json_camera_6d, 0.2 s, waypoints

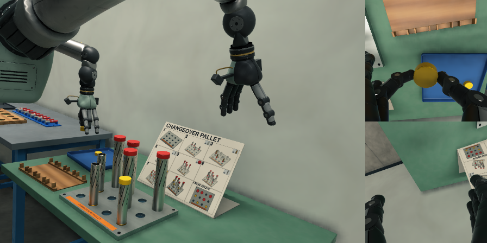R 173 -22 790, 17 91 37, -56 -22 80, 126, tips 0 -75 145, 23 74 147, 0 74 147, -23 74 147. L -433 23 1327, -12 97 19, -62 -22 75, 30, tips 0 24 144, 23 -82 144, 0 -23 146, -23 -78 145. Base. Camera 524, 12 -98 -18
{"right": {"position": [0.173, -0.022, 0.790], "rotation": [-0.813, 0.343, -0.471, -0.556, -0.215, 0.803], "gripper": 0.126, "thumb": [0.000, -0.075, 0.145], "index": [0.023, 0.074, 0.147], "middle": [0.000, 0.074, 0.147], "ring": [-0.023, 0.074, 0.147]}, "left": {"position": [-0.433, 0.023, 1.327], "rotation": [-0.772, 0.030, -0.635, -0.624, -0.222, 0.749], "gripper": 0.030, "thumb": [0.000, 0.024, 0.144], "index": [0.023, -0.082, 0.144], "middle": [0.000, -0.023, 0.146], "ring": [-0.023, -0.078, 0.145]}, "base": [0.000, 0.000, 0.000]}

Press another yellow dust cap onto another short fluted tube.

{"right": {"position": [0.174, -0.021, 0.791], "rotation": [-0.813, 0.343, -0.471, -0.556, -0.217, 0.802], "gripper": 0.126, "thumb": [0.000, -0.075, 0.145], "index": [0.023, 0.074, 0.147], "middle": [0.000, 0.074, 0.147], "ring": [-0.023, 0.074, 0.147]}, "left": {"position": [-0.406, 0.025, 1.280], "rotation": [-0.771, 0.021, -0.636, -0.624, -0.219, 0.750], "gripper": 0.015, "thumb": [0.000, -0.005, 0.131], "index": [0.023, -0.082, 0.144], "middle": [0.000, 0.019, 0.123], "ring": [-0.023, -0.079, 0.145]}, "base": [0.000, 0.000, 0.000]}
